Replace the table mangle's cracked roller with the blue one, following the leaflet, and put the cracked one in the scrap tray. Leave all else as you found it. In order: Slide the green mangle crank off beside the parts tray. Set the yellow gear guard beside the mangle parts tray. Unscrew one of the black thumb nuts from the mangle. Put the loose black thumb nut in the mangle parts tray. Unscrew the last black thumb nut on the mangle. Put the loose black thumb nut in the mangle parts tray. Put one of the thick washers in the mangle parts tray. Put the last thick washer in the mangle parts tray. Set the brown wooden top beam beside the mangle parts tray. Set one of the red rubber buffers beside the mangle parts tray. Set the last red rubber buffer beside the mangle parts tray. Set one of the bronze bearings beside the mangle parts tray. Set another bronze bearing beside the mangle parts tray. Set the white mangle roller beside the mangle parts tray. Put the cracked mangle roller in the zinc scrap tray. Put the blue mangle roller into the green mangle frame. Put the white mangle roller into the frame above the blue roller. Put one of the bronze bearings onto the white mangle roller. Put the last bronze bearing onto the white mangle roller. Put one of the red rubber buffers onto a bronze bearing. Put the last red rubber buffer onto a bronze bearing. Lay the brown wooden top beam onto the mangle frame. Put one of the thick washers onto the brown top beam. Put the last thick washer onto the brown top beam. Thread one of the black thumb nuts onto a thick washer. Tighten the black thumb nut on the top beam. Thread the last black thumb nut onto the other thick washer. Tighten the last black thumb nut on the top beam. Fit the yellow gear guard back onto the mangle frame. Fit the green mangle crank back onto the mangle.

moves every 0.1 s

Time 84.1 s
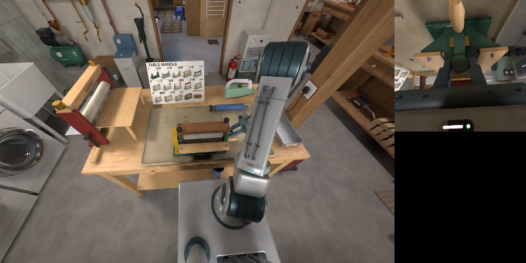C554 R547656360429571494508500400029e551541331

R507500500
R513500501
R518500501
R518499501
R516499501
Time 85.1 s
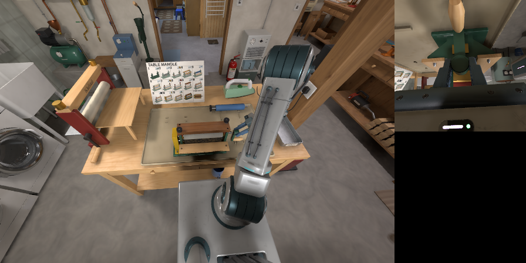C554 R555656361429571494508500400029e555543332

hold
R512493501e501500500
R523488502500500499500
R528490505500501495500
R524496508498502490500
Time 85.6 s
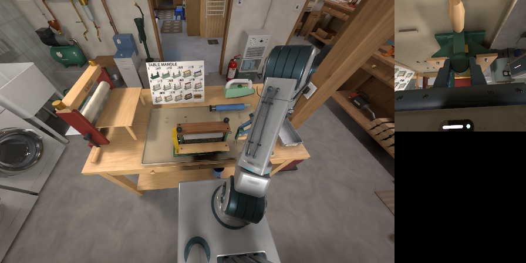C554 R563653362431572495507500400029e556543331

R519502510497505483500
R515507511496506477500
R514509511495507474500
R513510512495507474500e465496502
R513510512495507474500e463500505
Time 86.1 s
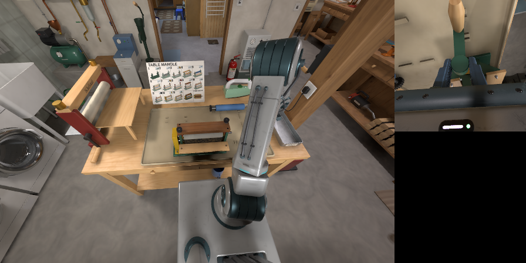C554 R572656367463593494495492400029e544540331

R513510511495507474500e462504507
R514509512495507474500e461508510
R514508512495507474500e458514513
R514508512495507473500e454520516
R514508511495507473500e450528518
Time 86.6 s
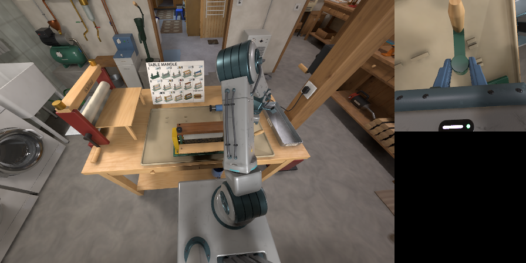C554 R579660373508599487478489403029e524545336

R514507511495507473500e448536519
R513507511495507473500e448544519
R512506510495507473500e449551518
R512506509495506474500e451558516
R511508508496506475500
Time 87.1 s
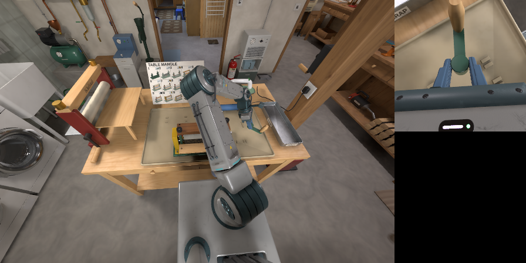C554 R586663379549584476462495407029e499568346

R509511507496505478500
R506519505497503486500
R504527504
R503530502
R501527501
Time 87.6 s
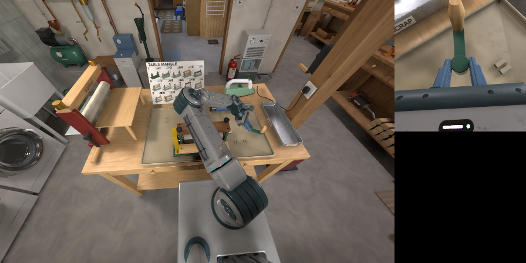C554 R589674382564571470458500409029e491589351

R500520500e500515504
R500512500
R500506500
hold
hold
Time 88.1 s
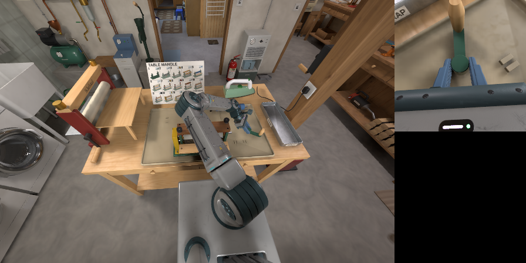C554 R589680382564570470458500409029e492594352

R500503500501500500517
hold
hold
hold
R499492499500500501500
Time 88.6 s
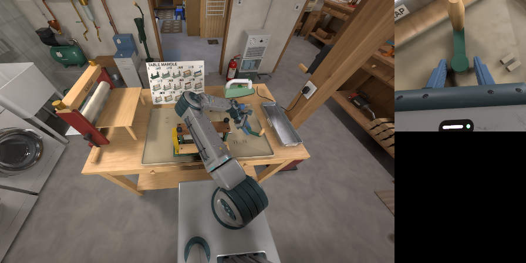C554 R589681382564571470458501409046e492594352

R497479500501499502500
R493464499502497504500
R487453497502496506500e494453480
R481447496503495507500e493447473
R476447495503494508500e493446468
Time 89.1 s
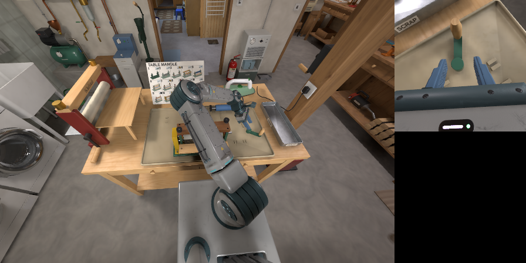C554 R584662381560577476463501407046e490575344

R472450494503494508540
R468453493502495508500
R463457492502495508500
R459460490502494508500e494462455
R456464489502494508500e493467454
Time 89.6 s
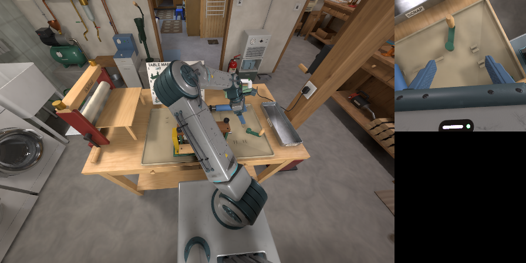C554 R566638377550586487473501404086e487550323

R452468489502495508500
R449473488501495508500
R447478487501495508500e499478456
R445482487501495508500e500482459
R443486487501495509500e501484462
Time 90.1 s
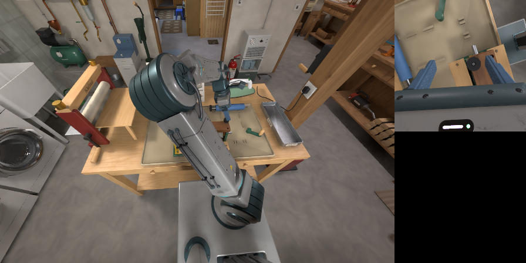C554 R539624371538592494482501402086e486536299

R442489487501494509500e503486465
R442493486500494509500e503489468
R441496485500494508500e503492472
R441499486500495509500e503493476
R441502486500495509500e502495480
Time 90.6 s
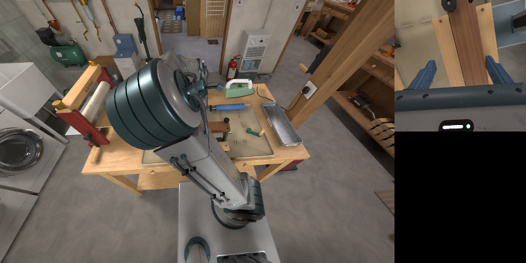C554 R509621363524597499493500400086e487531283

R441505486500495509500e501497483
R441509486500494509500e499500486
R442512486500494509500e496501490
R446517487500494509500e493503494
R452522488500495508500
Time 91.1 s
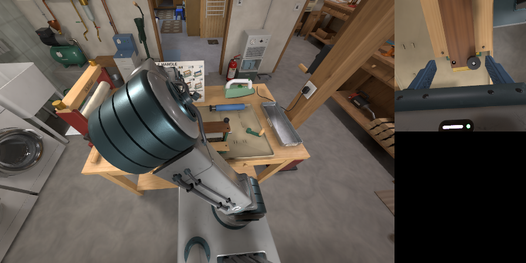C554 R479626356509600501503500400086e486531276

R462525490500496507500
R474525494500497506500
R486520497500497504500
R495510499
R499502500500500501500
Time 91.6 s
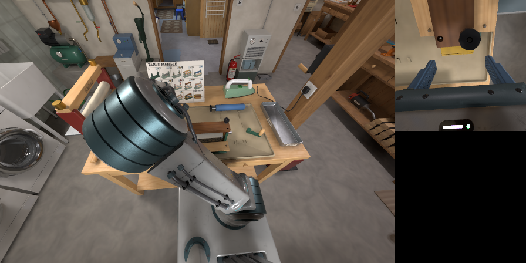C554 R467637353501600500509500400086e482533278

hold
hold
hold
R504510502
R508520504499501500500e491507510
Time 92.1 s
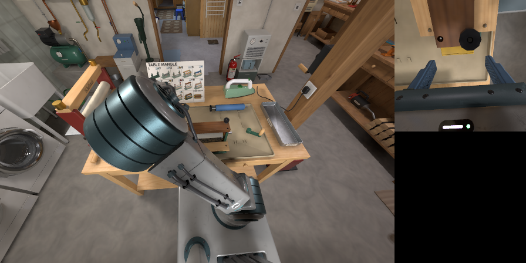C554 R467638353500600501508501400086e482534279

R509527505e488510513
R507528504e489510513
R505523502e492509510
R502516501e494506506
R500508500
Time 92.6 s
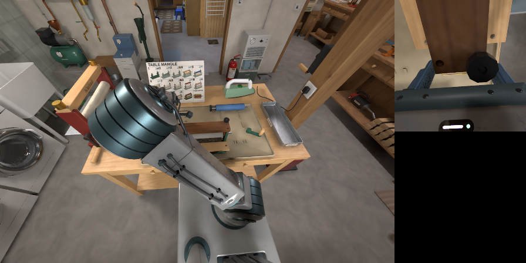C554 R470650355500600499508499400086e477538285

hold
hold
R500500500500501500460
R500500500500501500460
R500500500500500500460
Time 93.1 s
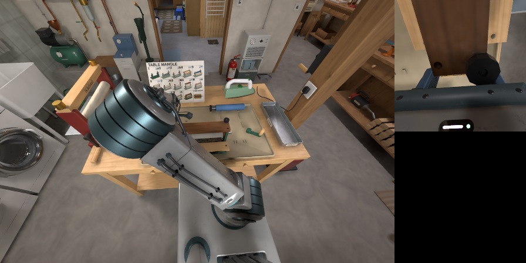C554 R470651355500600499507499400067e477539285

R500499500501500500490
R500498500500500500490
R500493500500500500490
R500488500
R500484500
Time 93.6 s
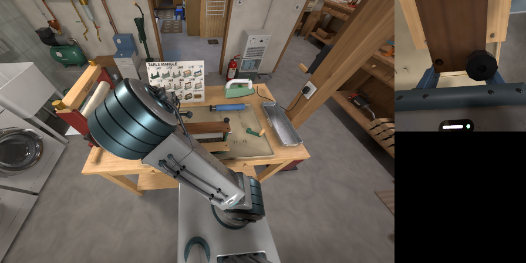C554 R470648355500600500507500400067e478538284

R501484500
R501489500
hold
R500499500
hold
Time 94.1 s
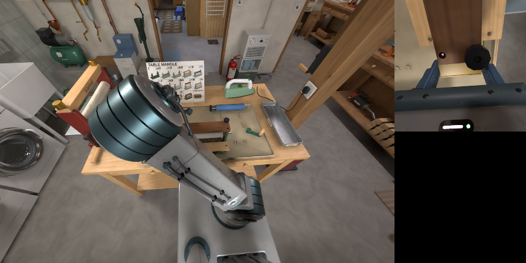C554 R470644355500600500507500400067e480536282

R498500499
R488499497e494503495
R476499494e490506492
R466500491e487508490
R463502490e487510490
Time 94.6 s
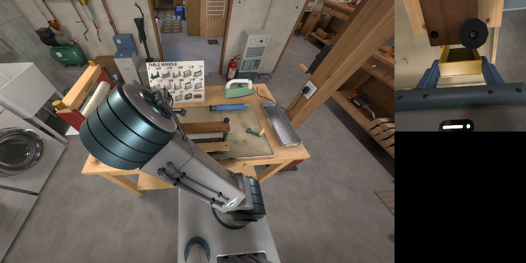C554 R462644353501600500507500400067e476538280

R471507493e487510494
R482513495500499501500e489510499
R492519498
R498522500
R500518500
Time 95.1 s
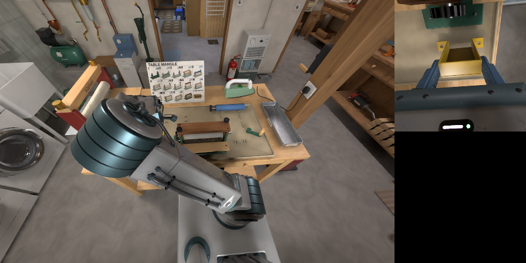C554 R453652350500600500508500400067e470543280

R501512500
hold
hold
R500501500
hold
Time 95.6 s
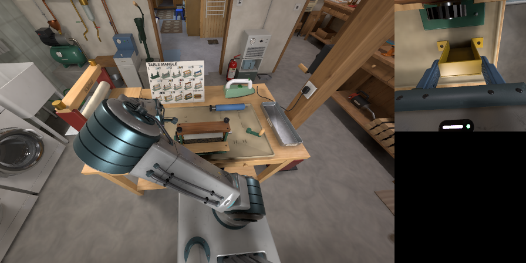C554 R453655351500600500508500400067e469544281

hold
R500501500500500500514
R500501500500500500512
R500499500
R501487500
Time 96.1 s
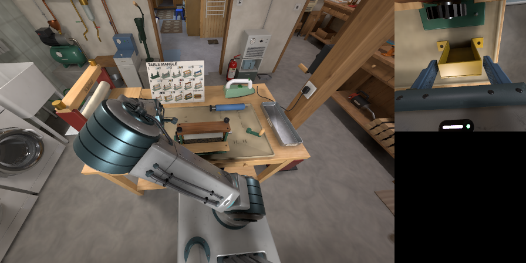C554 R453655350500600500508500400079e469544281

R501475500500503500500
R501473500500517500500e504494486
R501479499500534500500e495502483
R501484499500545500500e490507483
R502485500499549500500e490508485
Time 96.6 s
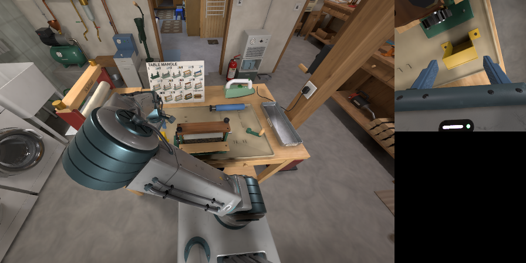C554 R453644350500600500467500406079e470543274

R504486500499550500500e490510487
R505486500499550500500e489511487
R506487500499550499500e489511488
R507487500499550500500e489512489
R509489500500550500500e489513489
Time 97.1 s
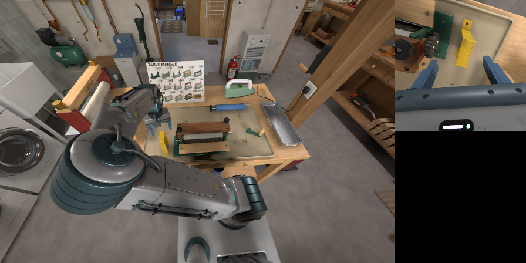C554 R456636350500600500405500468079e464548268

R510490499500550500500e489513490
R511490499499550500500e489514493
R512491500499550500462e488515495
R513492500499550500500e488516495
R513493499499550500500e488516496
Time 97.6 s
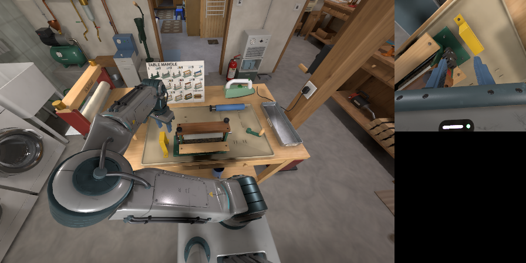C554 R461631350500600500417500555041e458556263

R513494499499550500500e489517498
R514494500500550500500e489517499
R514495500500550499500e489518501
R514495500499550500500e489518502
R515496499499550500500e489519504
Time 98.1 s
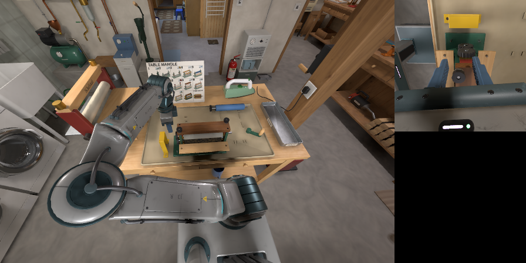C554 R468628350500600500492500600041e453565263

R515496500499550500500e489519504
R515497500500549500500e490519506
R515497500500549500500e491519507
R514496499499550500500e492518508
R513496499499547500500e493516509
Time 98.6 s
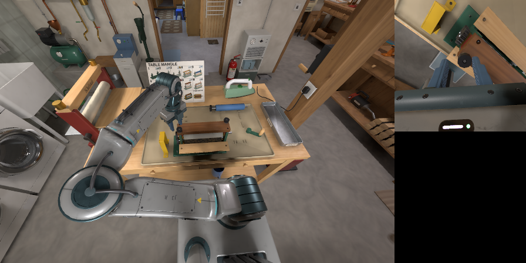C554 R475626350500600500567500574041e448575266

R509497500499531500500e495511506
R504499500500513500500e498505503
hold
hold
R500511500
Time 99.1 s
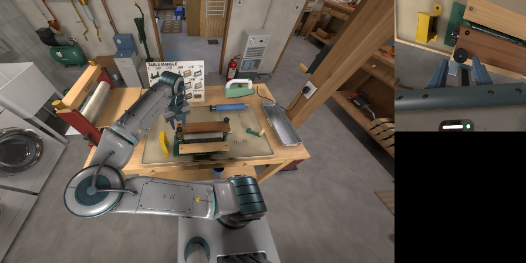C554 R478625349500600500589500545041e446578268

R501522500500500499500
R500523500
R500517500
R501509500
hold
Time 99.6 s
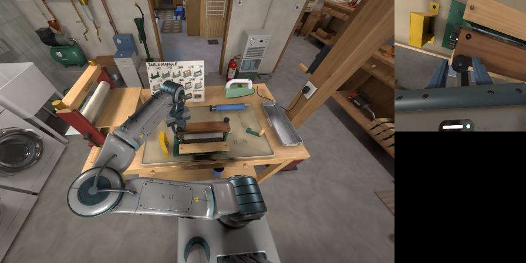C554 R478634349501600500589499545041e445582268

hold
R500500500500500500460
R500500500500500500460
R500500500500500500470
hold
hold
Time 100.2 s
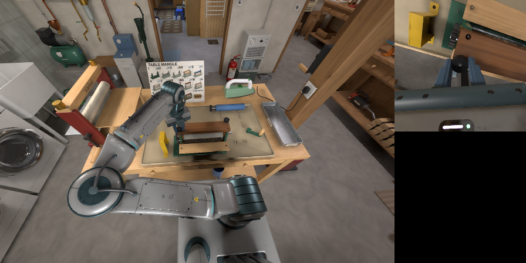C554 R478634349501600500589499545026e445582268

R500500500500495500500
R500500500500487500500
R500500500500474500500e503491498
R500499500500462500500
R500499500500451500500e508479497
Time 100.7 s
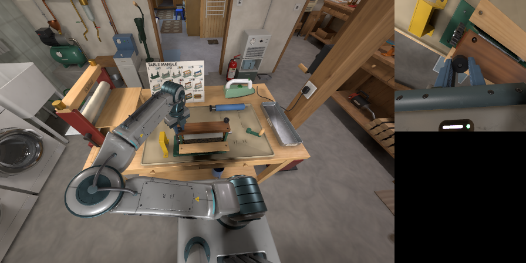C554 R479635349501600500569500572026e446578267

R499499500500445500500
R499499500500443500500e512474497
R499499500500442500500
R499499499500442501500e515473497
R499499499500442501500
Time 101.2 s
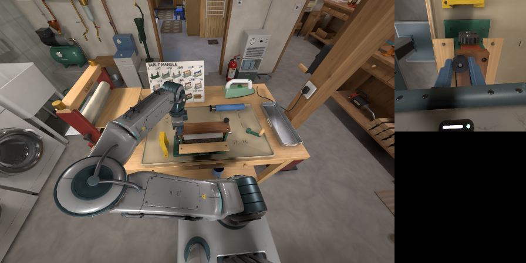C554 R478635350501600500475500597026e453565266

R499499499500442501500
R499499498500441501500e520470500
R500499498500441501500
R500499498500442501500
R500499498500442501500e526471503
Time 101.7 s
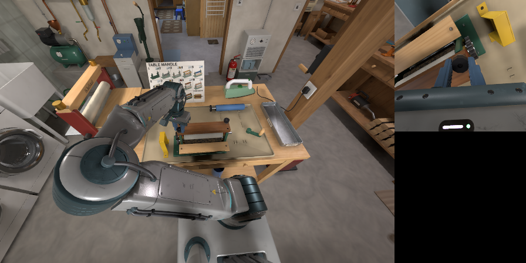C554 R478635350501600500404501527026e464549267

R500499497500442501500
R501499497500442501500
R501499497500442501500e530473508
R501499497500442501500
R502499498500442500500
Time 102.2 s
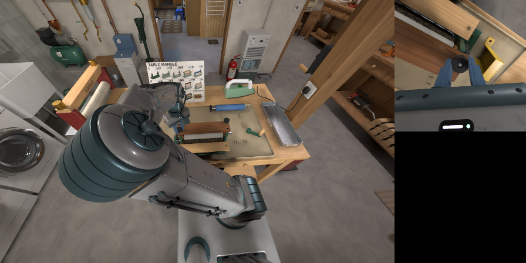C554 R478635350501600500429501430026e478536271

R502499498500442500500e532480511
R502499498500442500500
R502499498500442500500e529485511
R503499499500442500500
R503499499500443500500e524488511
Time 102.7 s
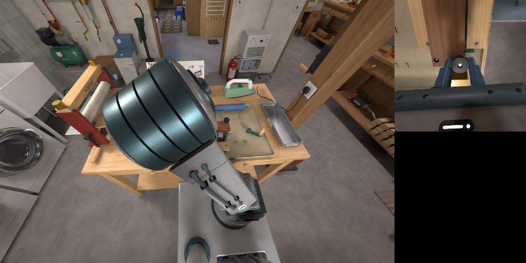C554 R478634350500600500525500403026e493527277

R503499499500443500500
R503499500500442500500e520492509
R502498500500446500500
R502498500500465500500
hold
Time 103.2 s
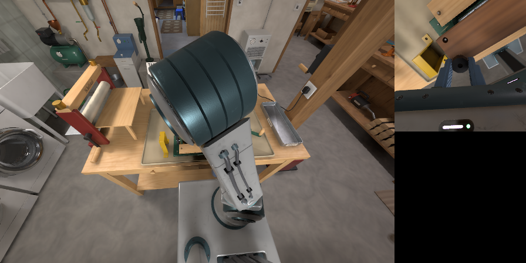C554 R478634349501600500592499461026e502524282

hold
R502498501500500501500
hold
hold
R502499501500504500515
R502499501500510500510
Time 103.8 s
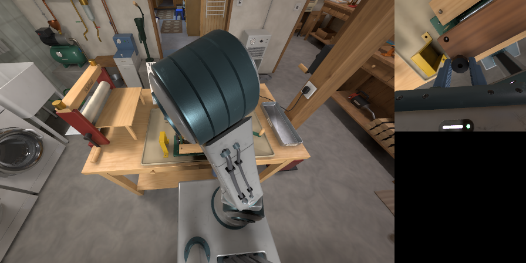C554 R478634349501600500593499463029e502524282

R501499500500528501500e492502494
R500500499500547501500
R499500499500556500500e481507490
R500500500500558500500
R500500500499558500500e476510489
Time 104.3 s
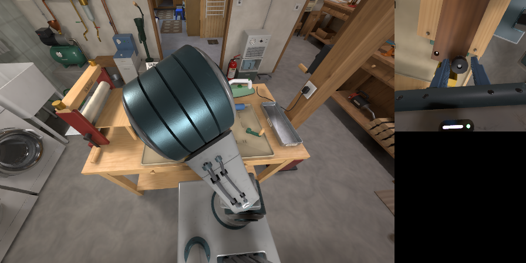C554 R478634349500600500539500408036e495526278

R500501500499558500500
R500500500499557500500e471515488
R500500500500557500500
R500500500500558500500e470520487
R500501500499558500500
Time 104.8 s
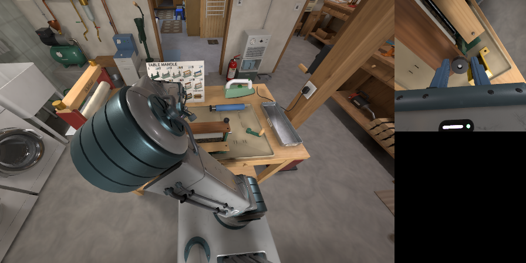C554 R478634350500600500440500420036e481534272

R500500500499558500500e469524490
R500500500499557500500
R500500500499557500500e470528492
R500501500499558500500
R500501500500558500500
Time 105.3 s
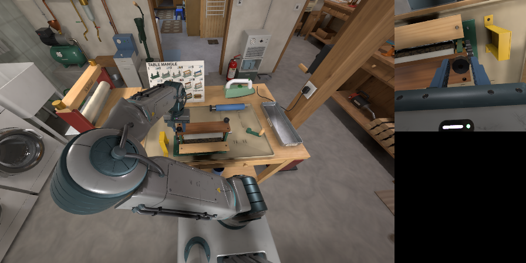C554 R478634350500600500401500512036e466547267

R500500500500558500500e475529496
R501500500499558500500
R500500500499558500500e478530500
R500500500499557500500
R500500500500557500500e483529501
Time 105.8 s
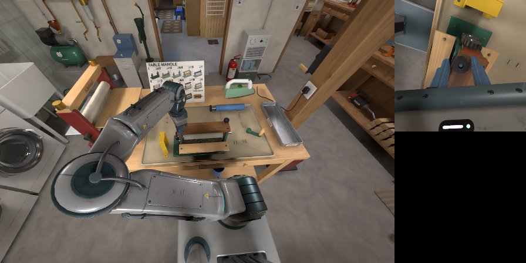C554 R478634349500600500461500592036e454562266

R501500500500558500500
R501501500500558500500e485530503
R500500500499558500500
R500500500499558500500
R500500500500558500500e491524505
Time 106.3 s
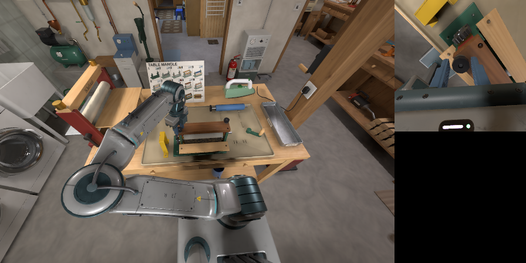C554 R478634349500600500560500580036e447576267

R501500500500554500500
R500500500500534500500e494517504
R500500500500513500500
hold
hold
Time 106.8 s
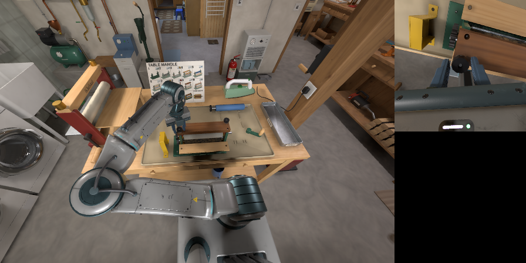C554 R478634350500600500592499539036e444584268

R501500500500497500463
R501500500500491500500
R500500500500472500500
R500500500500454500500e508480497
R500500500500444500500
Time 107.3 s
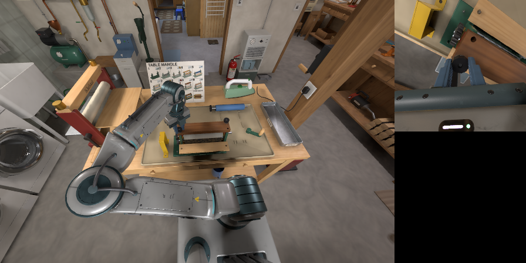C554 R478634350500600500571500570026e446578268

R500500500500442500500e511475496
R500500500500442500500
R500500499500442500500e513474497
R500500499500442500500
R500500499500442501500e516472498
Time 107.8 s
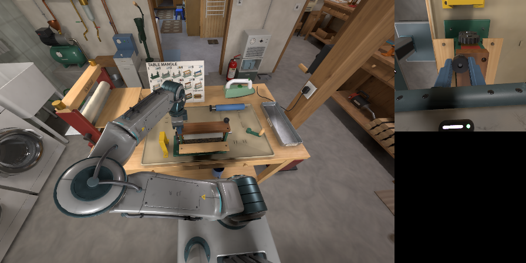C554 R478634350501600500475500597026e453565266

R500500499500442501500
R500500499500442501500e520471500
R500500498500442501500
R500500498500442500500e524471502
R500500498500442501500
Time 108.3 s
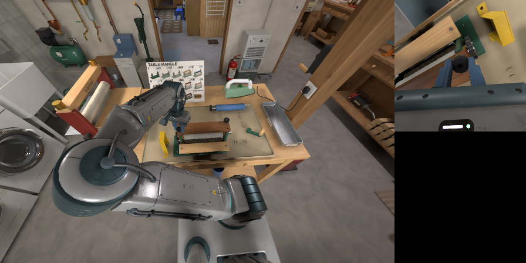C554 R478634350501600500404501527026e463550267

R501499498500442501500e527472505
R501499498500442501500
R501499498500442500500e529473508
R501499498500442500500
R502499498500442501500e531477510
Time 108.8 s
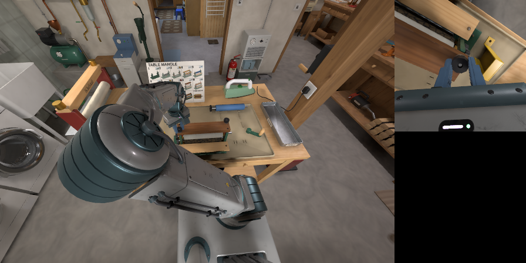C554 R478634350501600500428501430026e478536271

R502499498500442501500
R502499498500442500500
R502499499500442500500e530483512
R502499499500442500500
R502499499500442500500e524489511
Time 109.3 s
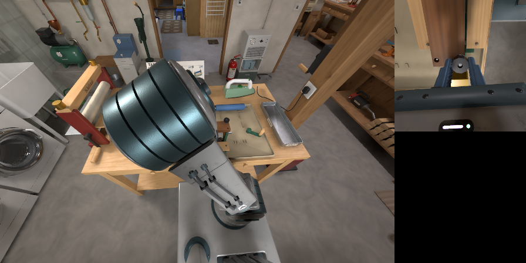C554 R478634350501600500525500403026e493527277

R502499499500442500500
R502499500501442500500e520492509
R502499500501446501500
R502499500500466501500
R502499500500487500500
